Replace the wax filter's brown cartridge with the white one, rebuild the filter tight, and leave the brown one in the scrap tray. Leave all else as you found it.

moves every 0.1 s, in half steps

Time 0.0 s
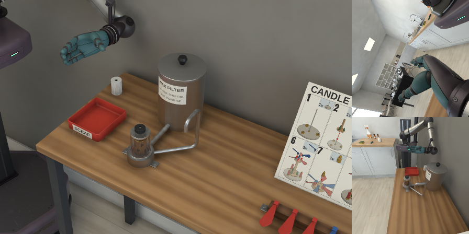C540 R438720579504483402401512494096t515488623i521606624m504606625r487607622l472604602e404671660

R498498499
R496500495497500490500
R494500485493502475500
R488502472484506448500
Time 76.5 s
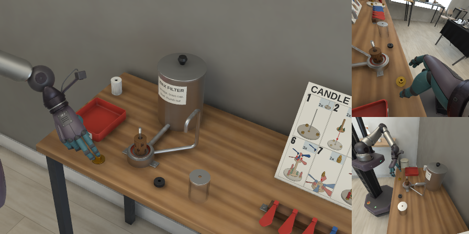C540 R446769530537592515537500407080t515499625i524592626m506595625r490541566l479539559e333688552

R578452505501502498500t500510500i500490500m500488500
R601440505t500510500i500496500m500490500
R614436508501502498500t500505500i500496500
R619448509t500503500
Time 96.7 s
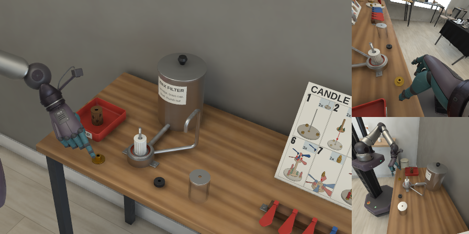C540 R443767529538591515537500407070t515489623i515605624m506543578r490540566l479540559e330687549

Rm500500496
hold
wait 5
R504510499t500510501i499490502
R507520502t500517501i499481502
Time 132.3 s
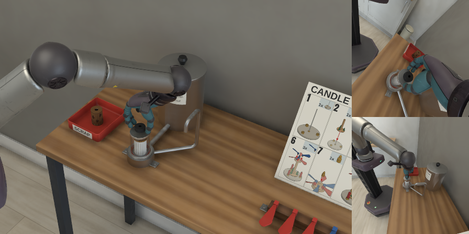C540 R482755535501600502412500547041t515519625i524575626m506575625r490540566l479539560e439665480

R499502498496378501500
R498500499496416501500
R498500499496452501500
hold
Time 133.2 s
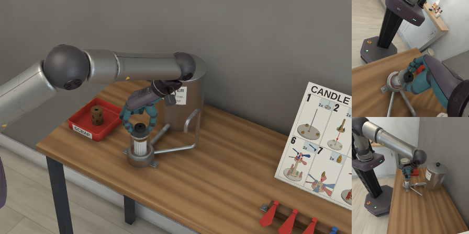C540 R482755535500600500400500502039t515520625i524574626m506574625r490540566l479539560e444673489

Ri500493500m500495500
R499500498500504500500t500505500i500493499m500495500
R499498498t500500499i500493500m500495500
R498498499500506500500t500499500i500494500m500495500
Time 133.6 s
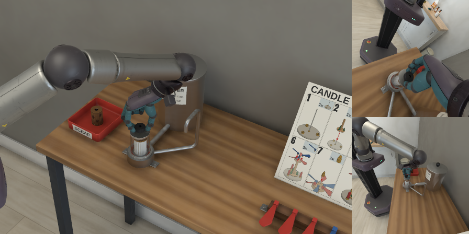C540 R482755535499600500400499503027t515524625i524566626m506567625r490540566l479539560e444673489

R498498499502524499500t500502500i499498500m500499500
R499498498501548498500t501509499i499497498m500499499r500500499l500500499
R499500498499588498500t501514497i499495498m500497498r500500497l500500497
R499498498500622500500t502515497i499493498m500495498l501500497e462446444
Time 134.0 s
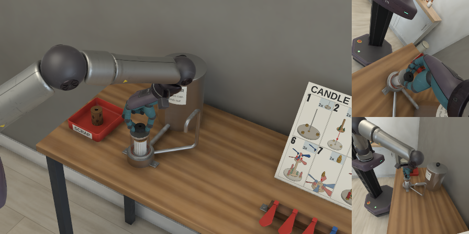C540 R482755535500600500403500525025t514526624i524565626m506567625r490540565l479539559e443670485

R498498499500646500500t502513497r500500497
R498498499502656501500t503513497i498492498m500494498r500500497l501501497
R498498499502660499500
R497498497502660499500t503514497r500500497
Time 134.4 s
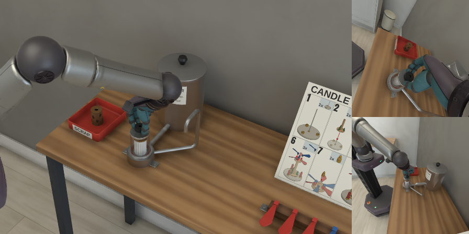C540 R482755535500600500453500588024t514526624i524564626m507566625r490540561l479540555e432658476

R497498497502660499500r500501497l500500498
R497498497502658499500
R496498495500644500500r500501498l500500498
R496498495500630500500
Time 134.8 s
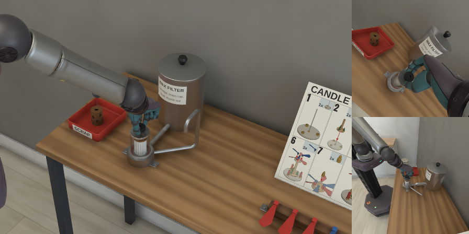C540 R482756535499600500537500593024t514526624i524564626m507566625r490541558l479540553e416646477

R496498495499614498500
R495498497499594498500t504513497r500501499l500501499
R495498497499576498500
R496498499499562498500e448492589
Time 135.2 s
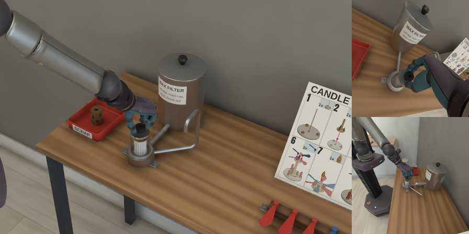C540 R482756535499600500581501558024t515527624i524566626m507567625r490542557l478541552e405641490

R496498499499556498500t503511497i498490497m499492498r499501499l500501499
R496500499499552498500
R496500499498554501500e439516617
R496500499498556501500
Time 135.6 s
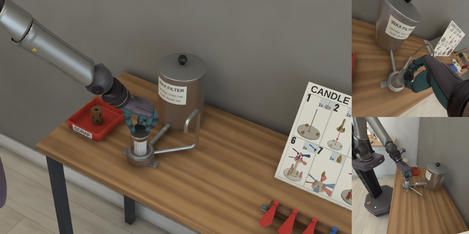C540 R482756535500600501595500530024t515527624i524566626m506567625r490542556l478542551e397641505

R496498499498560501500e427538632
R496498499498564499500e425550635
R496498499496566499500
R498498499496576501500
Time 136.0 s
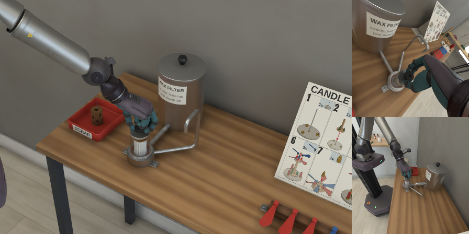C540 R482756535500600501600501496024t516527624i524566626m506567625r490543556l478542551e387648525

R498498499496600501500
R498496501498626501500t500512497m500494498r500501500
R496496501496644499500
R496496501496654499500
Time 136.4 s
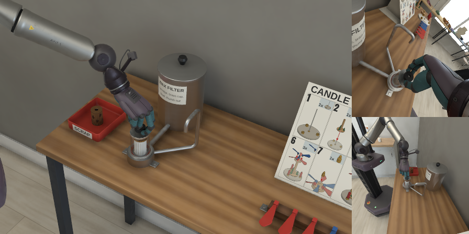C540 R482756535499600502579502438024t516526624i524565626m506566625r490543556l478542551e378669550

R496498501496658499500
R496498501498660501500
R496498499498660501500
R496498499499652502500
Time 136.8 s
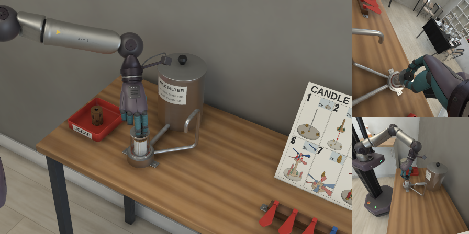C540 R482756535501600501502501400024t514527624i524565626m506566625r490543556l478542551e391689559

R496498499499630502500e622546477
R496498499501600502500
R496496499501562502500
hold
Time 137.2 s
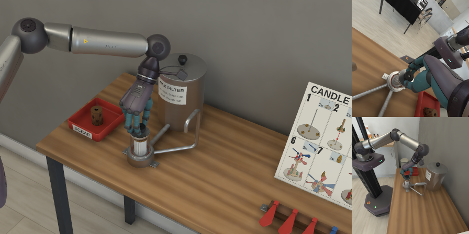C540 R482756535501600500444500417024t515527624i524565626m506566625r490543556l478542551e407694556

hold
R498498499
hold
hold
